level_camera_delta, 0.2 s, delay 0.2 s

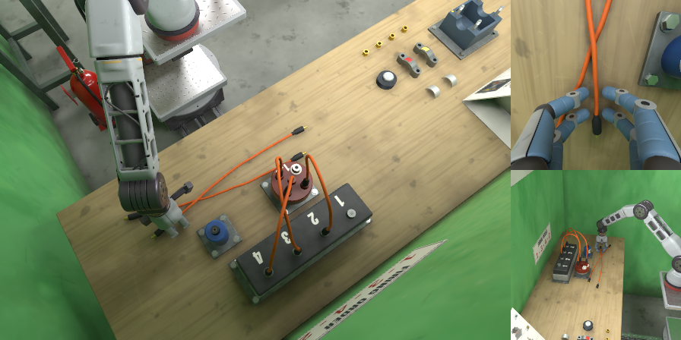R -235 910 192, -1 100 -1, 66 0 -75, 18, tips 18 -17 146, 18 17 146, -18 17 147, -18 -18 146. Base. Camera 926, -2 94 34, 100 2 0

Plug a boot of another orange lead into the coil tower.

R500500500500500500487t500508499i500490497m500489497r500511498 B500500500
